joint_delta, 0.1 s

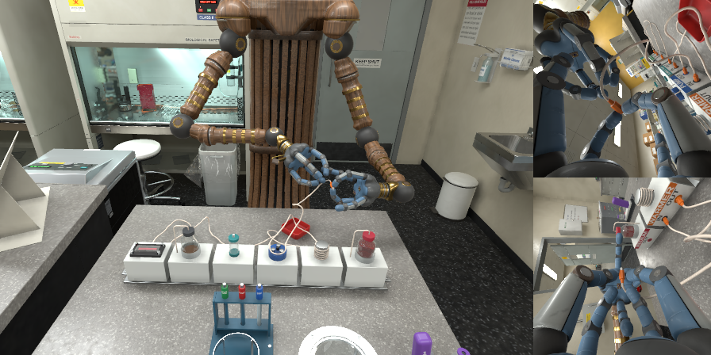R joints 49 46 -122 122 -27 -48 -66, 580 135 247, 73 62 -28, -60 38 -70, 30, tips 0 -24 179, 24 0 178, 0 25 179, -25 0 179. L joints 69 24 -68 77 118 -88 -85, 627 174 229, 11 -99 10, -13 -12 -98, 6, tips 0 13 162, 116 0 177, 0 -13 162, -115 0 177. Torso joints 490. Base. Camera 1659 -47 812, -88 -2 -47, -3 100 2

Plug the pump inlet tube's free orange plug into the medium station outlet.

R472488523474502506500501t500500500i500500500m500501500r500500500 L501499500501499501502494t500492494i501500500m500512491r500500500 B500500500
